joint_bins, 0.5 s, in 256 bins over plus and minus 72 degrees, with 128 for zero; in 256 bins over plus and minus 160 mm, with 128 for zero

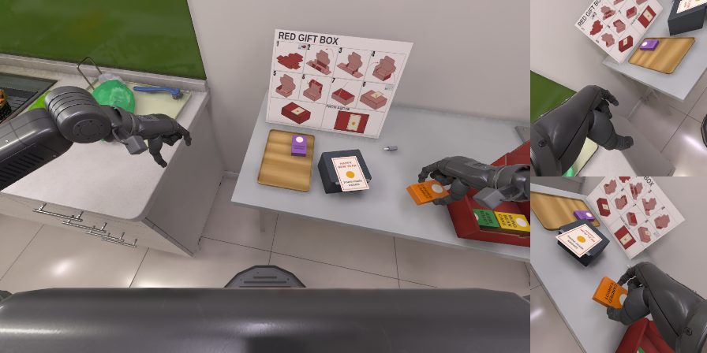R joints -25 47 37 128 64 -78 -6, 311 -412 986, 1 1 -100, 97 24 1, 29, tips 15 17 124, 15 76 125, 6 45 63, -10 43 56, -22 41 51. L joints 50 69 -54 123 68 -60 17, 408 234 1015, 0 0 -100, -82 57 0, 47, tips 15 -5 125, 15 -89 125, 6 -44 74, -10 -40 66, -22 -39 59. Torso joints 378. Base. Head 0 58. Camera 59 0 1455, 53 0 -85, 0 -100 0

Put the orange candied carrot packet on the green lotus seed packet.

114 116 160 114 132 126 114 36 128 128 128 128 128 128 128 128 128 128 128 128 128 128 128 128 128 128 128 128 128 128 124 128 128 128 128 128 128 128 128 128 128 128 128 128 128 128 128 128 128 128 128 128
